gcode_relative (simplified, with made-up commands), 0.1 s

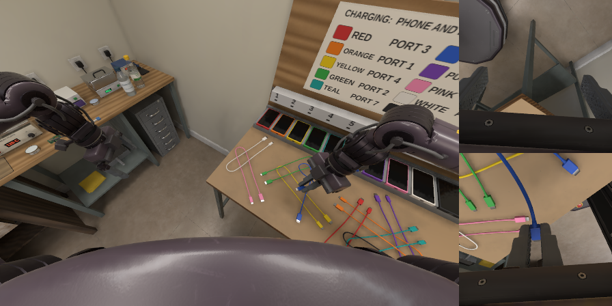R 325 -251 155, -7 33 -94, -97 -23 0, 11. L 415 359 178, 3 -25 -97, 99 12 0, 110. Base. Head 0 55. Camera 126 0 639, 57 0 -82, 0 -100 0

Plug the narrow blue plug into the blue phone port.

T1 G91 G1 X7.3 Y-7.1 Z19.4 A-0.7 B0.0 C-7.9 S0.0
